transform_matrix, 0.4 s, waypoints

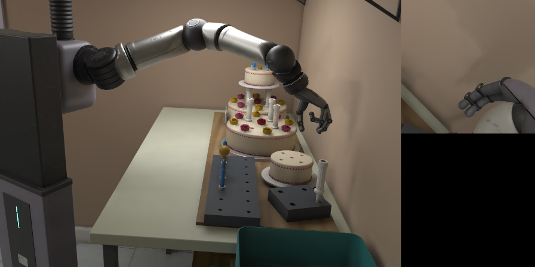R 227 -733 219, 0 1 -100, 46 -89 -1, 31, tips 12 18 104, 20 61 105, 5 61 105, -8 34 55. Base. Camera -799 -1044 547, 80 51 -32, 54 -84 3
matrix: 0.890 0.456 0.002 0.227 0.456 -0.890 0.007 -0.733 0.005 -0.006 -1.000 0.219; gripper: 0.031; thumb: 0.012 0.018 0.104; index: 0.020 0.061 0.105; middle: 0.005 0.061 0.105; ring: -0.008 0.034 0.055
base: 0.000 0.000 0.000

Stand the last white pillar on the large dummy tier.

matrix: 0.967 0.254 0.002 0.172 0.254 -0.967 0.001 -0.790 0.003 -0.001 -1.000 0.188; gripper: 0.030; index: 0.020 0.060 0.106
